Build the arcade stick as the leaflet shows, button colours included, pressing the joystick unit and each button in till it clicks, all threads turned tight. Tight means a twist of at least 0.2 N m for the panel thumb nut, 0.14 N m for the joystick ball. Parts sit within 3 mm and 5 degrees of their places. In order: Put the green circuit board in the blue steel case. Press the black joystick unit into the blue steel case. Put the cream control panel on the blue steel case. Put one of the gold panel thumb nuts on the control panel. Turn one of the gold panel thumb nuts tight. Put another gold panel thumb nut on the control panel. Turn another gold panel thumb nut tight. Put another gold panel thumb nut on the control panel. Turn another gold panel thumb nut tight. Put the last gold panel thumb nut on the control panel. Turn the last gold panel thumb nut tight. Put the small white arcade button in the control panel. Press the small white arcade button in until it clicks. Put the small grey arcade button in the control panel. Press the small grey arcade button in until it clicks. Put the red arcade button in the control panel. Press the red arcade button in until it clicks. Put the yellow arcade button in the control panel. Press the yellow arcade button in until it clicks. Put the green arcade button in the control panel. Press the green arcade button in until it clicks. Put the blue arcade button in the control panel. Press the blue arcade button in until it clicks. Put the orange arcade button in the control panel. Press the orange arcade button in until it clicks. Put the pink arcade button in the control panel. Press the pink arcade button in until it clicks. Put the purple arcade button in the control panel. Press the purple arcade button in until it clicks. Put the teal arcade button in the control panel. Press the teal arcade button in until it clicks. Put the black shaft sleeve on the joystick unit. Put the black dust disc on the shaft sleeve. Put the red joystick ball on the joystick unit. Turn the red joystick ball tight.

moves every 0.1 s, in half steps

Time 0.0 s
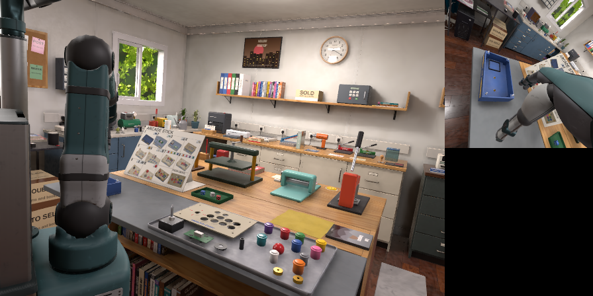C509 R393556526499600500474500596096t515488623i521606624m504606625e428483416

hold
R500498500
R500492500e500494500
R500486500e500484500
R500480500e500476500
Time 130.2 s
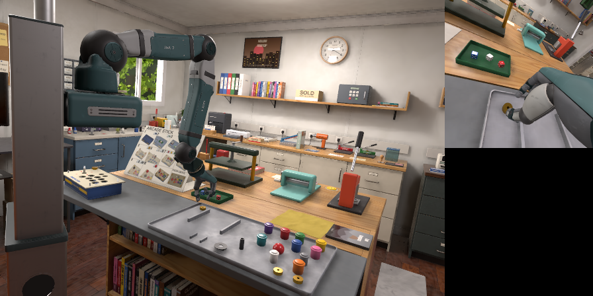C509 R491597530490598520587499549017t515524624i515570625m507543574e480459510

R504506499519526512500
R502514499514522508500
R502520499511514505500
R500526500
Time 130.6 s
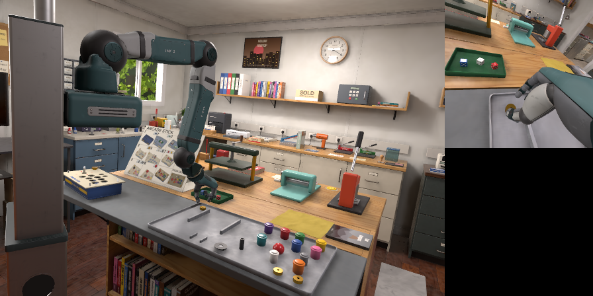C509 R492599531488594532594500535017t515524624i515569626m507543574e481464510

R500528500502502501500t500505500i500493499
R501530498
R501528498i500494500
R501518498t500504500i500496500
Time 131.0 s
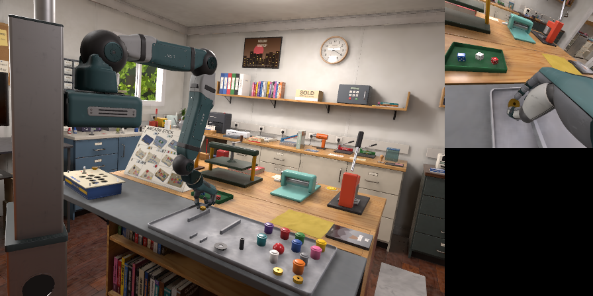C509 R492606531488593533594500534011t515527624i515564625m507543574e482470510

Rt500503499i500498499
Rt500509498i501492497m500500498
Rt501514496i502486495m500500497
Rt501515496i503485496
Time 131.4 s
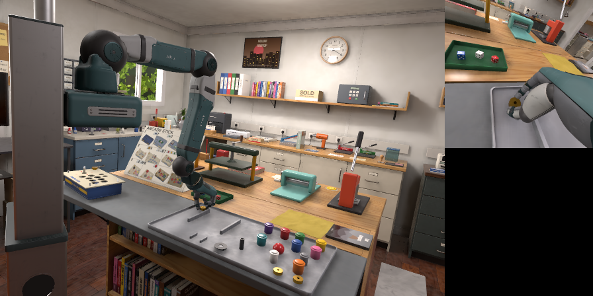C509 R492606531488594533594500534010t516528624i515563625m507543573e482471510

Ri502486496m500500497
Rt500515496m500500497
Rm500500497
Rm500500497
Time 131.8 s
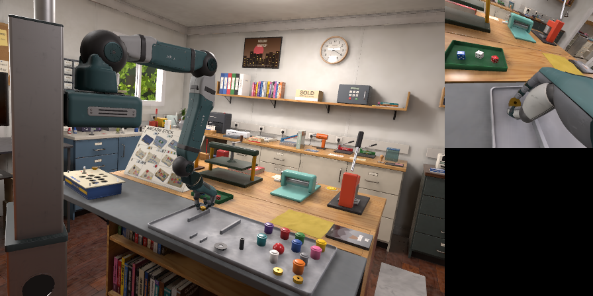C509 R492606531488594533594500534009t516528624i515562625m507544570e482471510

hold
R502498501m500500497
R502480501
R500458500t500510497i501491497m500500497
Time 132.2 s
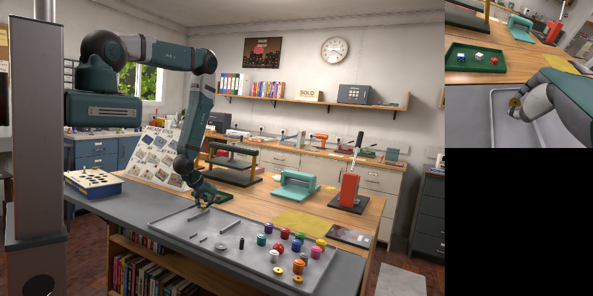C509 R492603531488594533594500534009t515529624i515562625m507544566e482469510

R493434502500498500500t500506499i501495499m500500497
R482422505500496500500m500501498
R454428513500488500500t500507498i501493498
R426444524500480500500t500509498i501491497
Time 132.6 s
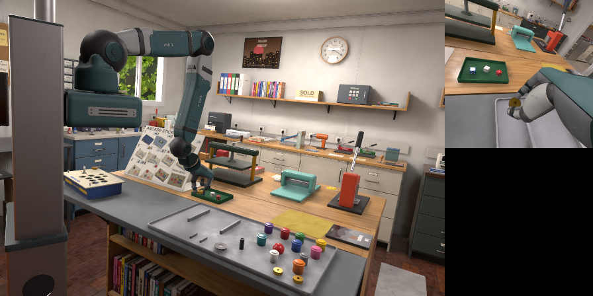C509 R485588533486594532592500540010t515528624i515563625m507544563e478455511

R409468531500476500500t501510497i502489496m500501499
R400484535499472502500t501512497i502488497
R396492534499470502500t501514496i502487496
R394494533500470500500t501515496i502486496
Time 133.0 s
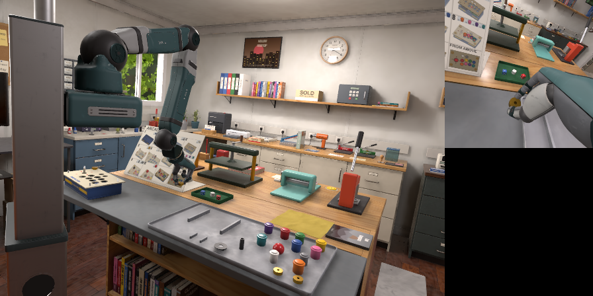C509 R464585539480594528581500558010t515529624i515563625m507545562e464450520

R393494535502470501500i502486495
R393492535502468501500
R393492535500468500500
R394494533499468502500
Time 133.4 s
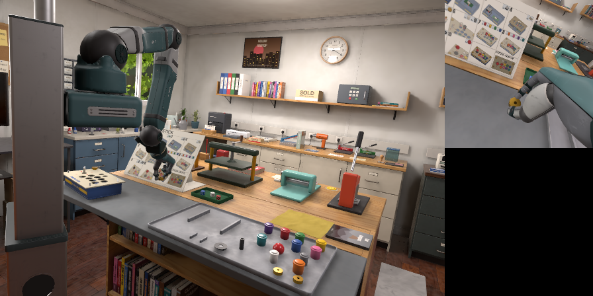C509 R442583546474594523566500575010t515529624i515562625m507545562e447449527

R394494533499470502500
R393492535501468502500
R393492535502470501500
R392492532500470500500
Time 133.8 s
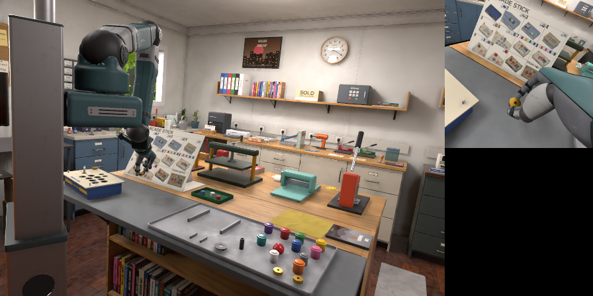C509 R423582552470594517549500587010t515529624i515562625m507545562e428447530

R395494531499472502500
R401496531499474502500
R417506525500478500500
R437518516502484501500
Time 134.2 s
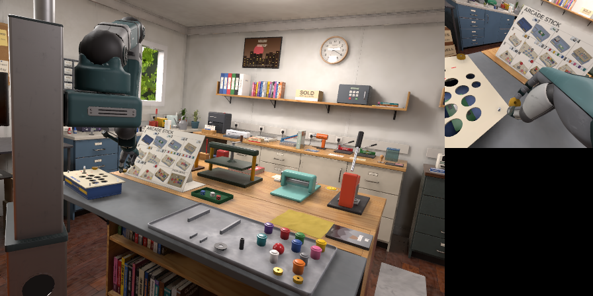C509 R401582558467594511530500595010t515529624i515562625m507545562e413446529

R459532511501492502500
R477536506499496502500
R491524502500498500500t501514496i502488496
Rt501512497i502490497
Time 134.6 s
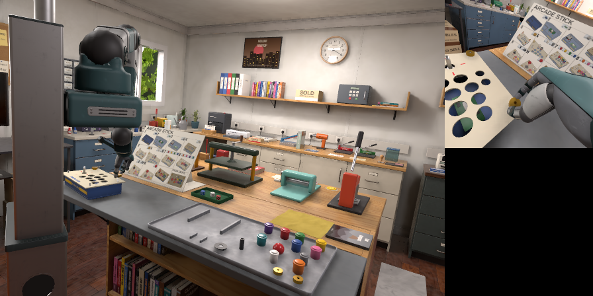C509 R397588559466594510527500596010t515529624i515562625m507545562e409452531

Rt501507498i501494498
Rt501506499i501495499
R500500500m500500501
R499504498
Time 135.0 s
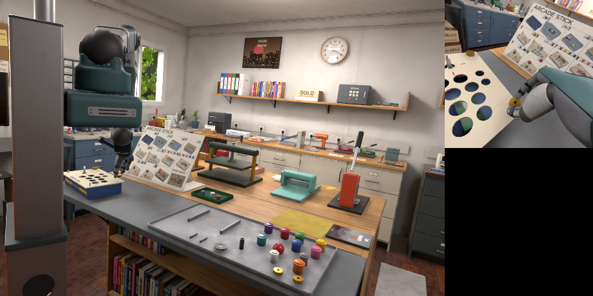C509 R397588559466594510528500596011t516529624i516564625m507545563e409452531

R497508495
R499512498
R500512500500500500500
R500508500
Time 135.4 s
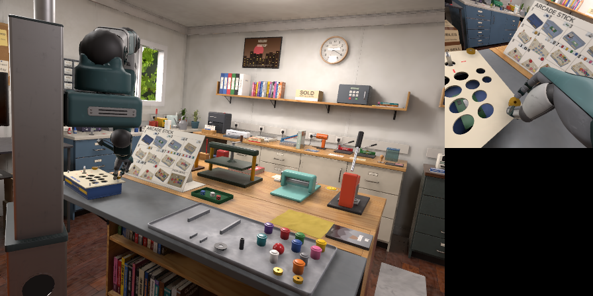C509 R396591558466594510527500596011t516529624i516563625m507545563e409454532

Rt499507498i501493498
Rt499506498
hold
R501500498t500508498i501492498
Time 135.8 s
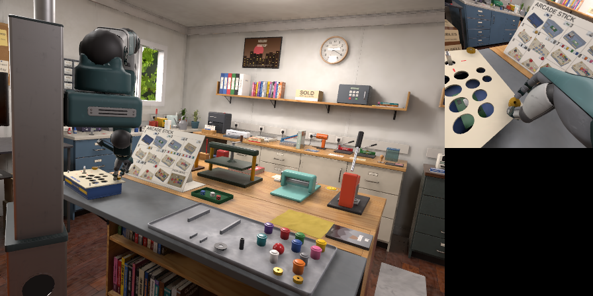C509 R396591558466594510527500596011t515528624i516563625m507545563e408455532

R501504498t501514496i502487496m500499501
R500506500t501513496i502488496
R500506500t500504499i500496499m500501500
Rt500498500i500502500m500501499
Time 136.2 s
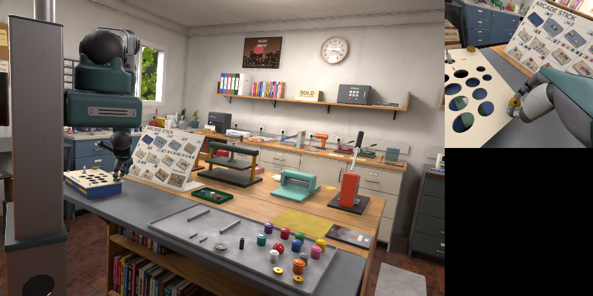C509 R396592558466593510527500596011t515528624i516563625m507545564e408456532

Rt500496500i500504500
Rt500496500i500504500
hold
Rt500499500i500503500m500499504
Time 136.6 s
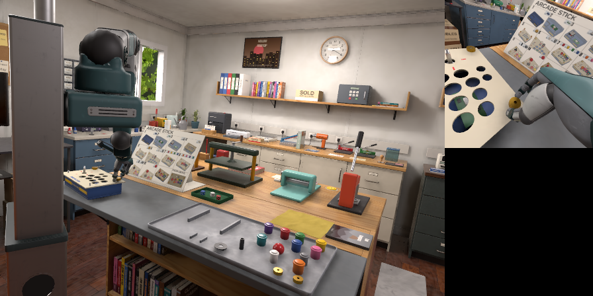C509 R396592558466594510527500596017t515524624i516567625m507545563e408456532

Rm500498507
R500498500501498498500i500502500m499498507
R499498502497488489500i499501500m499500506
R498498501496476480500m499500504
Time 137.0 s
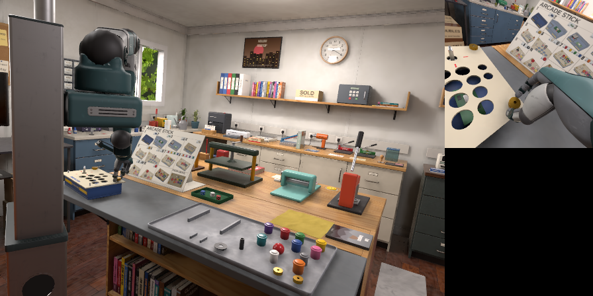C509 R396592558471595506521500598017t515524624i515569625m506543571e408455532

R498498501497470476500m500500502
R496498501497468476500m500500502
R496498501499468477500
R496498501499468477500
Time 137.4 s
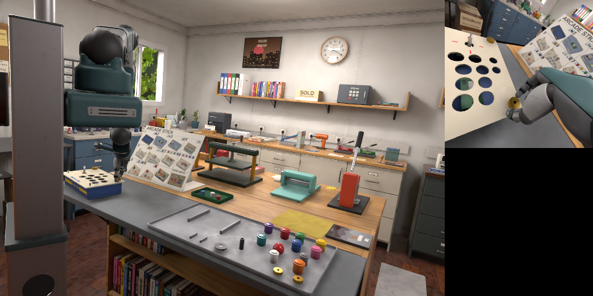C509 R396592558488599500498500600017t515524624i515570625m506543573e407452531

R496500501501468477500
R496500499502470480500
R496506499502482488500
R498510499
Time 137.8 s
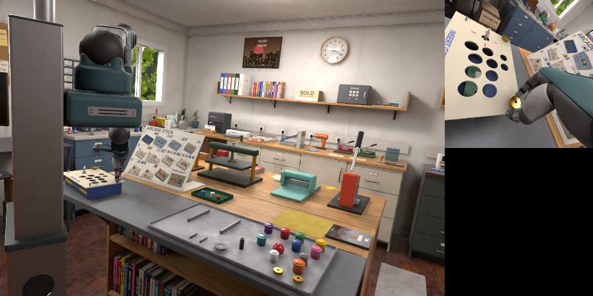C509 R396592558500600500481500598017t515524624i515570625m506543574e406452530

hold
R500504500500500500500t500501500
Rt500508499i501493499m500500499
Rt501514497i502487497m500500497
R497502497500500500500t501517496i502484496
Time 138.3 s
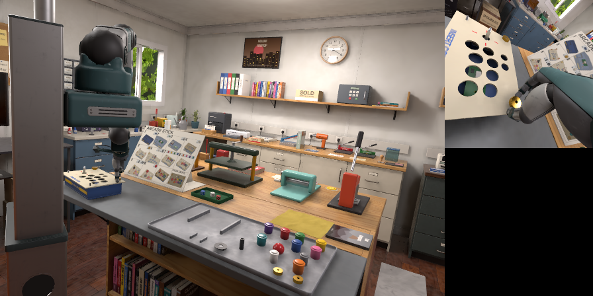C509 R396593559500600500480500598013t515527624i516566625m506543573e406452530

R483494495500496500500t501511497i501492498m500500497
R470486487500492500500t501504500i500498500m500500497
R480486475t501496501i500504501m500500497
R500494471m500501498
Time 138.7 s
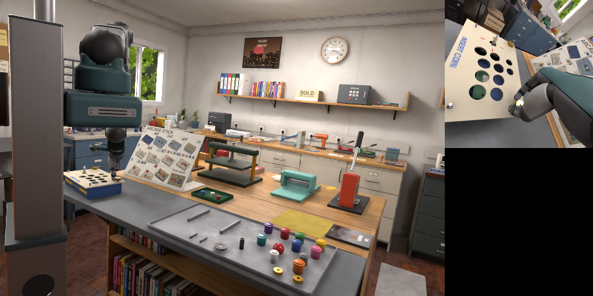C509 R392591556500600500476500597005t516532623i516562624m506543568e403450529

R516500494500504500500t499492501i499507501m500500503
R525500516500508500500m500500503
R535500508500510500500m500500506
R540500498500510500500t500499500i498500500
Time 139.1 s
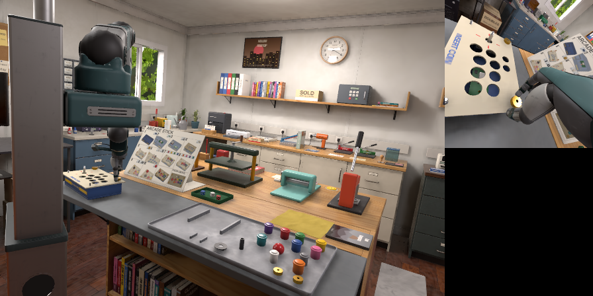C509 R396591556500600500481500598018t515525624i516572626m506543571e406450530

R522500523i499497500m500500502
R500500554i499495500m500500501
R483500537500498500500i500497500
R476500497500494500500
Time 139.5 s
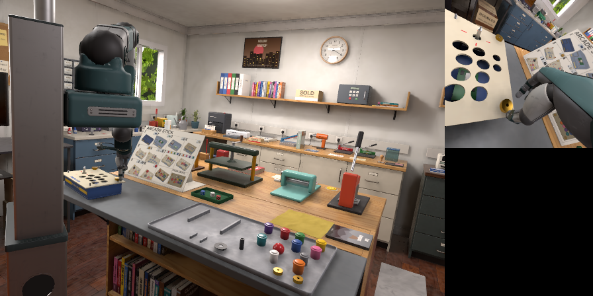C509 R398591562500600500482500598021t512521624i514570626m506543574e407450530

R466500494500492500500t504504500i501500500
R464500502500492500500t506505500
R480500475502494501500t507508500
R502500446t505510500
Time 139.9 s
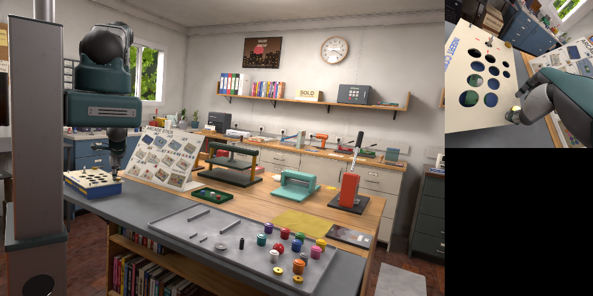C509 R392591559500600500477500597019t515522625i515570626m506543574e403450529

R519500464500502500500t502505500
R526500504500506500500t499500500
R533502508500510500500t498498500
R538500499498510499500i499497499
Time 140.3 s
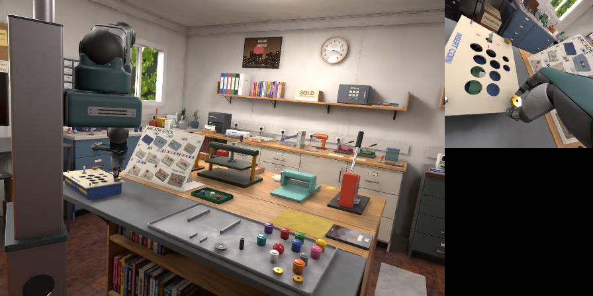C509 R395591556500600501479499598016t517526625i516572626m506543574e406451530

R522500523498506499500t499498500
R500500554i499494499
R483500535500498500500i500498500
R474500496500494500500
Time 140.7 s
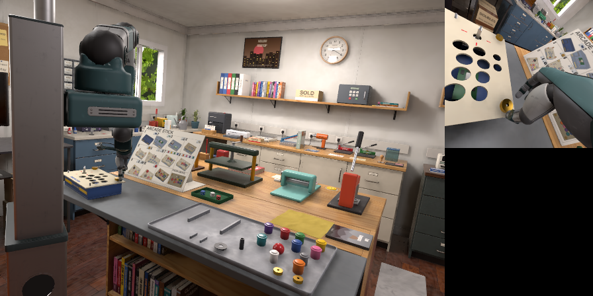C509 R398591562500600500482500598020t512521625i515569625m506543574e407450530

R466498494502492501500t503504499i500501500
R464498502502492501500t506505500
R480500475500494500500t506508499
R502500446t505510499
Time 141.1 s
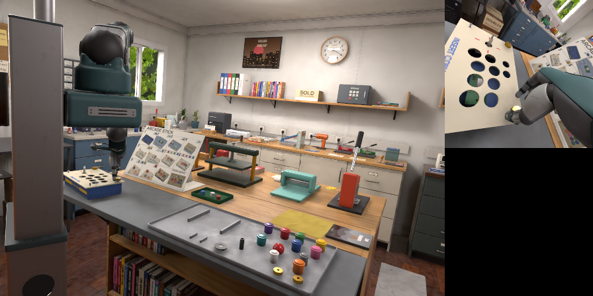C509 R392591559500600500477500597019t515522625i515570625m506543574e403450529

R519500466500502500500t501504499
R527500502500508500500t499500500
R534502506500510500500t498498500i500499500
R538500499500510500500
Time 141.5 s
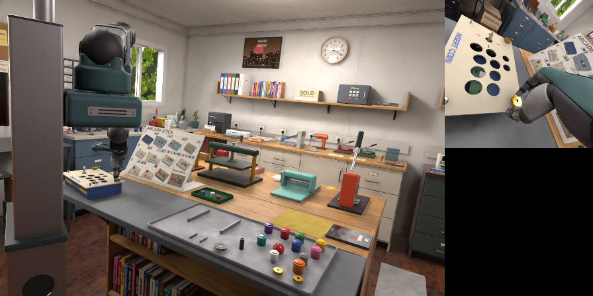C509 R396591556500600500480500598017t516526624i515573626m506543574e406451530

R522500523i500495499
R500500554i500494499
R483500537500496500500i500498500
R474500496500494500500
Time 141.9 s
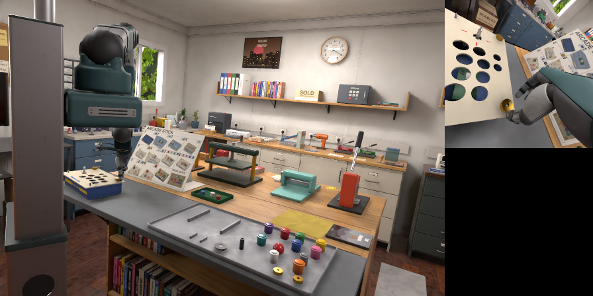C509 R397591562500600500482500598020t512521624i515569625m506543574e407451530

R466500494500492500500
R466500502500492500500t506505500
R480498475502494501500t507508500
R502500446t506510500
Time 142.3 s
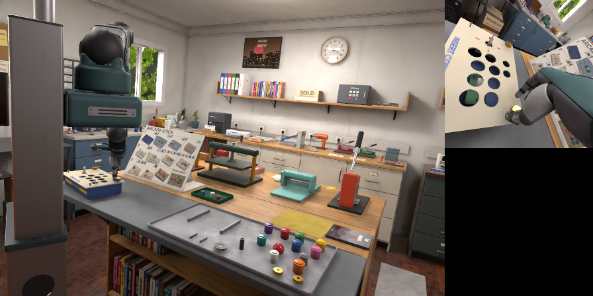C509 R392591559500600500477500597019t515522624i515569626m506543574e403451529

R519500466500502500500t502504500
R527500502500508500500t499500500
R533500508500510500500t497498500i499500500
R539500497498510499500t498498500i499498499
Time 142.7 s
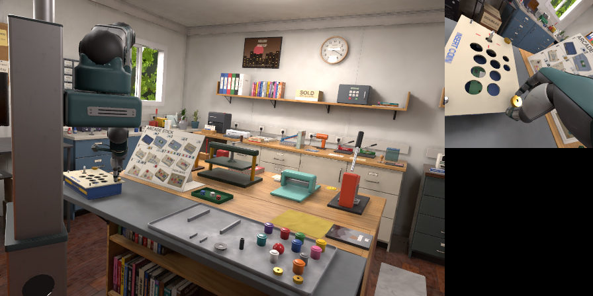C509 R396591556500600501480499598017t516526624i516572626m506543574e406451530

R522500523i499496499
R500500554500502500500i500494499
R483500535500498500500i500497500
R476500497500494500500i500499500
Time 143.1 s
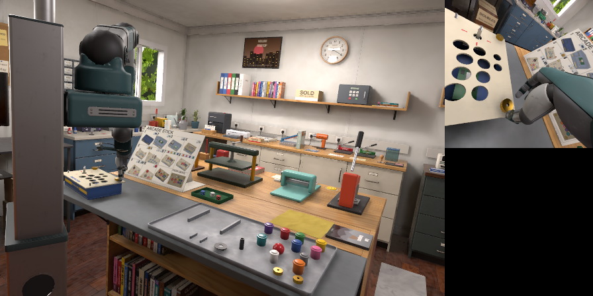C509 R398592562500600500483500598020t514521625i515569625m506543574e407451530

R466500494502492501500i500501500
R464500502502492501500t505505499
R480498477500494500500t506508499
R502500446t504510499
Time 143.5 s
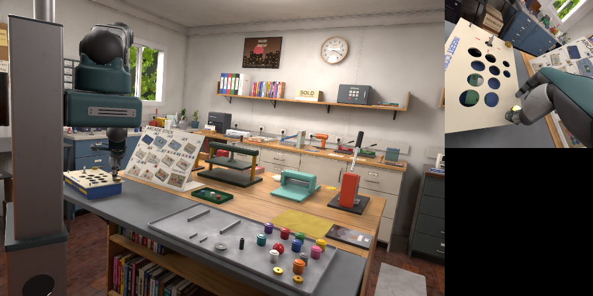C509 R392592559500600500477500597019t515522624i515569625m506543574e403451529

R519500464500502500500t501504500
R527500502500506500500t499499500
R533500508500510500500
R538500499500510500500i500497500
